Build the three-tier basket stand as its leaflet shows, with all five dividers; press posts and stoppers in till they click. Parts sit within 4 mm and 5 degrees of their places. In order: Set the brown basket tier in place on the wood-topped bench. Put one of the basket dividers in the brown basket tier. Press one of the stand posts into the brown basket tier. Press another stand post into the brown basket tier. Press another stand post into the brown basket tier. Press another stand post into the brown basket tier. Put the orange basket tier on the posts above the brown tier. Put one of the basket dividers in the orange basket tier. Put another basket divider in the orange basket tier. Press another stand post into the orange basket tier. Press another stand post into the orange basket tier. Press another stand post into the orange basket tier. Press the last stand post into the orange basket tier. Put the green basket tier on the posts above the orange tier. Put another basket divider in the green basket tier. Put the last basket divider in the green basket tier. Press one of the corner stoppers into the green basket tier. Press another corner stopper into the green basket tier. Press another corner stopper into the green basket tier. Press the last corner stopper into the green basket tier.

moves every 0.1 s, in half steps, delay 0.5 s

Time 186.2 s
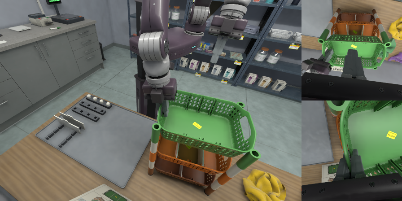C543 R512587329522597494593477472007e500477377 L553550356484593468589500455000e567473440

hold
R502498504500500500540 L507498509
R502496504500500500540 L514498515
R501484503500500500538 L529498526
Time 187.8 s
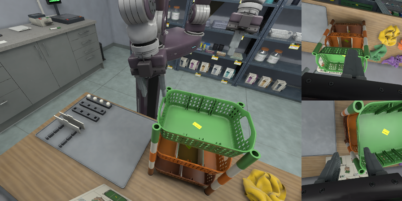C543 R499567333522598496596478483053e495468389 L576550374483593468589500455000e575466454

R377564539515458523500 L520498517
R380566539516458524500 L509498508
R378568538517456526500 L504500505
R378568538516456524500
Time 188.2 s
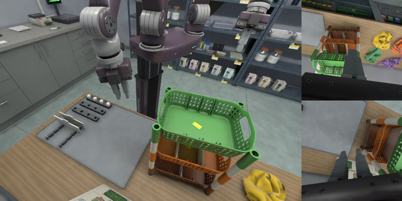C543 R472579341513599507599487511017e484474383 L589550384483593468589500455000e579464461

R381566537515458523500
R383568538516460521500
R384570536514460520500
R385572534511462516500
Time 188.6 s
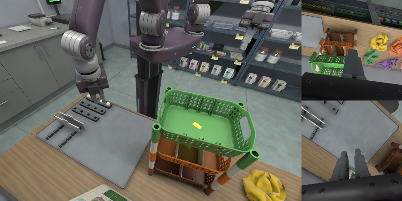C543 R446593349495598519592497540017e472484377 L594550388484593468589500455000e580464463

R388574532511464513500
R389578530509466512500
R399578529507470509500
R416576525506476506500
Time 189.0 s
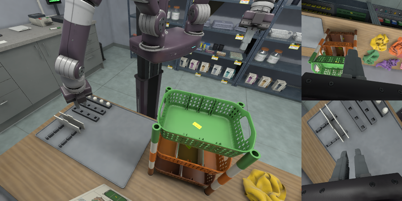C543 R420608357474593526575502566017e460497373 L595550388484593468589500455000e580464463

R438568519502482504500
R466550510500490504500
R486534504500494504500
R497516501
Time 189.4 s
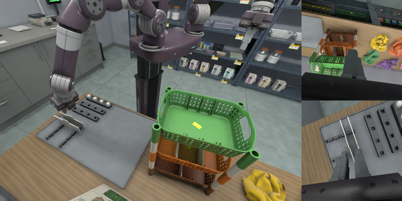C543 R396624363460588525555501583017e447515375 L594550388484593468589500455000e580464463

hold
R502500501
hold
hold
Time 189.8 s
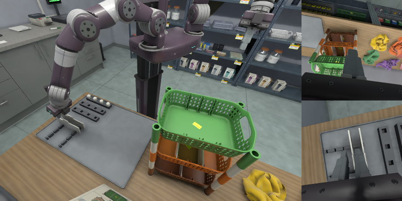C543 R382639367456587522544499590017e440532378 L594550388484593468589500455000e580464463

hold
R501508503
R501522503
R501542503
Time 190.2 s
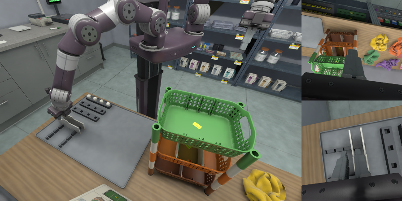C543 R381642367455587522543500590017e440535379 L594550388484593468589500455000e580464463

R501552503
R501546503
R502530501
R502514501
